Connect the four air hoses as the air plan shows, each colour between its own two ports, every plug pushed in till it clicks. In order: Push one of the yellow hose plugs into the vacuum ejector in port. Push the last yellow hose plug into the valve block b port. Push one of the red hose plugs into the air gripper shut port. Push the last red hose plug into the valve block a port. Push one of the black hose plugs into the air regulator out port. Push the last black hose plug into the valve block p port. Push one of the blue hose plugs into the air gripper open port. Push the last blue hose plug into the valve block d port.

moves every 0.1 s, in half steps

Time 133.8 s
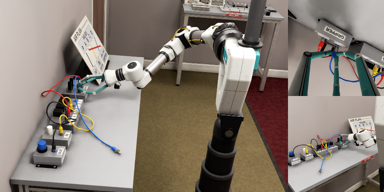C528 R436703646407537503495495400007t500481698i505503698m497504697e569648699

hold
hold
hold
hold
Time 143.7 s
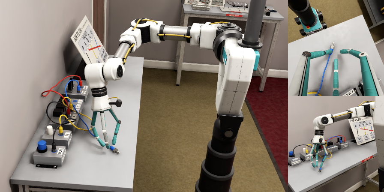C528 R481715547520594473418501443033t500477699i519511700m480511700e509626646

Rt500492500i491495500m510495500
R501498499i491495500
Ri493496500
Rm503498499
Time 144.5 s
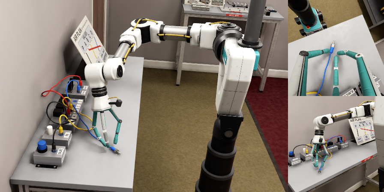C528 R481715547520594473418501443022t500469699i510506700m491505699e510626646

hold
hold
hold
hold
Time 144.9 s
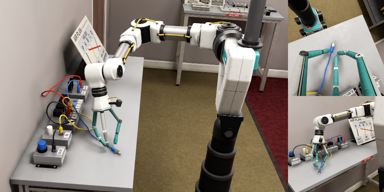C528 R481715547520594473418501443022t500469699i510506700m491505699e510626646

R506500495500492500500
R510504493499484499500
R513506491499476499500
R516508491500472500500e494502481
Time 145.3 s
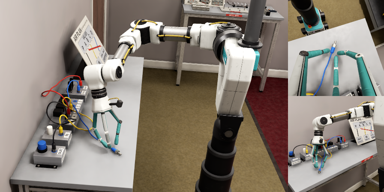C528 R483715546523594474424501435022t500469699i510506700m491505699e509627644

R516510491500472500500
R515512492500476500500
R510518493501484499500
R506524497
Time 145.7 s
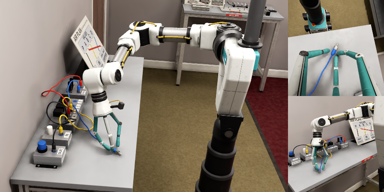C528 R485718546527594478433502426022t500469699i510506700m491505699e508628641

R503522497
R501518499
hold
Rm498501502
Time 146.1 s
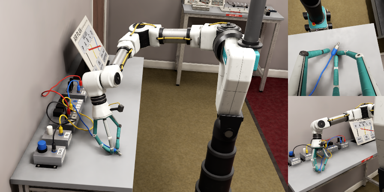C528 R485721546527594478433502426020t500469699i510506700m494504698e508630640

Rm495502504
hold
Rm492503504
Rm489504504
R509502495m486506504
R510498493m483507504
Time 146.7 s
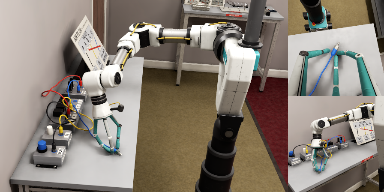C528 R485720545527594478433502426021t500469699i510506700m492504699e508630640

R512498492m483507504
R510502491m485507504
R507508493m489507504
R504512496m494507504
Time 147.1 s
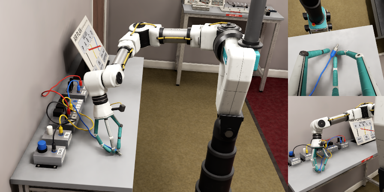C528 R486720545526594478433502426025t500469699i510506700m486505699e508629639

Rm499508503
hold
Rm497506503
R506508495
Rm494505503
Rt500503500i499499500m499499501
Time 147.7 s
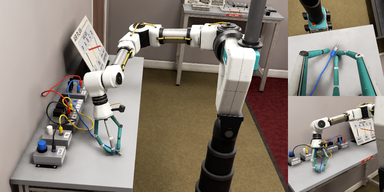C528 R486720545526594478433502426022t500469699i510506700m492506699e508630639

R506510497t500508500
R506510497t500512500m499499501
R506510497t500512500
R506512497t500512500
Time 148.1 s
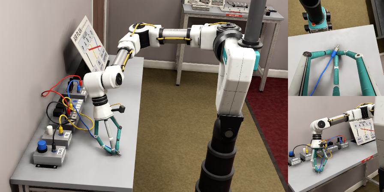C528 R486721545527594478433502426012t500479700i509505700m495505698e508630639

Rt500503499i494496498m502497500
Rt500508496i486491494m510491495
R503512497t500514494i481488491m517487491
R504508499t500516495
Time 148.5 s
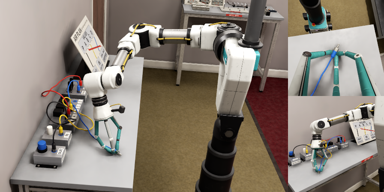C528 R486721544527594479433503426008t500480698i505503698m497503697e508630639

R504500499t500515496i483491492
R503494497
R503482497i482490492
R504462499500500503500t500512497i485491493m512491494
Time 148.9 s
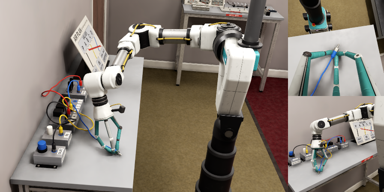C528 R486720544527594479433502426007t500481698i505503698m497503697e508630639

R509420510504494513500t500509498i488493495m509492496e503442527
R514382525507488523500m510493496e505410536
R506362551511480533500
R495368578515478538500t500511497i487493494m511492495
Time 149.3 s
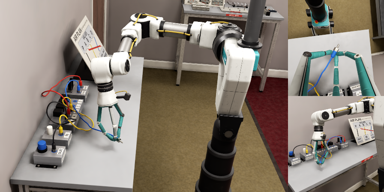C528 R487704549517597483438497422008t500480699i505503698m496503698e509617645

R477388602518476541500t500512496i485491493m513491494
R463408617518476541500t500514496i483490492m515490493
R450430626518476541500t500515495i482490491m516489492e552446588
R441446632515476540500t500509498i489493495m510493496e558462588
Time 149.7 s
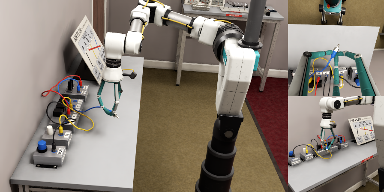C528 R480687569495600493451492413007t500481698i505503698m496503698e516605659

R433464634516478542500e562478589
R428478632518478541500
R423492629518476541500t500510497m510493495
R417504626518476543500
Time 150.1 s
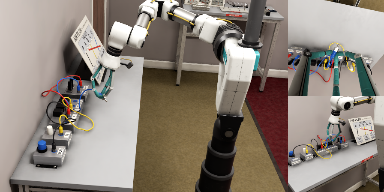C528 R468683589474597499463490408008t500480699i505503698m496503698e527602674

R412520623519474548500
R408532619520472552500t500511497i487493494m511492495
R406548607523468558500t500512496i485492493m513491494e563572564
R408562592523468561500t500514496i483490492m515490493e560578554
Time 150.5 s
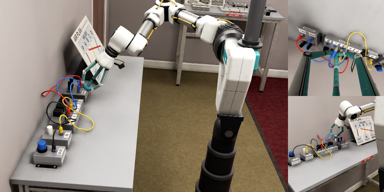C528 R448686614445583503484493402007t500480699i505503698m497503698e538611686

R419570565519474548500t500515495i482490491m516490492
R434566541511482530500
R455554519
R473538506501496507500
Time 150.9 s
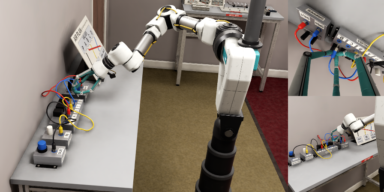C528 R434697623428570502497500400007t500481698i505503698m497503698e542621689

R489520499t500509498i488493495m509493496
R497508497
hold
Rt500510497
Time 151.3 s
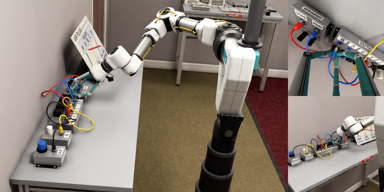C528 R433700624427569502497500400007t500480699i505503698m497503698e541624689

R500498497
hold
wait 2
R503500497501500501500
R504504496
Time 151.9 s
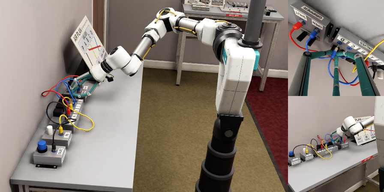C528 R432700623427568502497500400007t500480699i505503698m497503698e541624689

R502508496503500500500
R497510497
R494508497
R492506497
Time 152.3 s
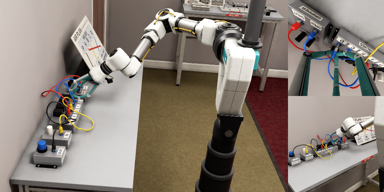C528 R432702623427568502497501400007t500480699i505503698m497503698e540625688

R492504497
R493502495500500503500
R503504497501500513500
R514504498502500526500
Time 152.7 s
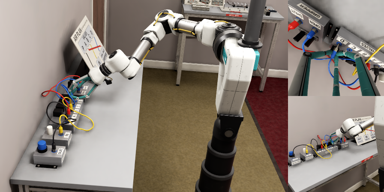C528 R431703623425566503497501400008t500480699i505503698m496503698e540626687

R524506500501500537500
R528506499502500544500t500512496i486492493m512492494
R527508497501500545500t500513496i484491492m514491493e536562513
R524508497501500543500t500515495i482490491m516490492
